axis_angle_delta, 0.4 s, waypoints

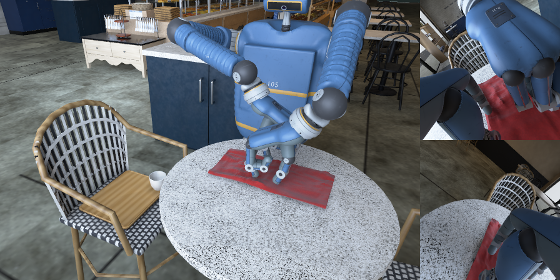R 648 170 795, 10 0 -100, 1 100 0, 25, tips 27 39 198, 28 110 200, 11 70 120, -19 65 106. L 788 171 798, 0 -1 -100, 1 100 0, 25, tips 26 -39 198, 28 -110 200, 11 -70 120, -18 -65 107. Camera 1571 354 1345, -79 -39 -48, -45 90 1

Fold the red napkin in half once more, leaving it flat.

right position: 0.1 0.1 -2.3; rotation: 0.25 -0.97 -0.07 0.4; gripper: 2.5; thumb: 0.0 -0.1 0.0; index: 0.0 0.0 0.0; middle: 0.0 0.0 0.0
left position: -0.1 -0.2 -2.5; rotation: -0.81 -0.44 0.38 0.4; gripper: 2.6; thumb: 0.0 0.0 0.0; index: -0.1 -0.1 0.0; middle: 0.0 0.0 0.0; ring: 0.0 0.0 0.0
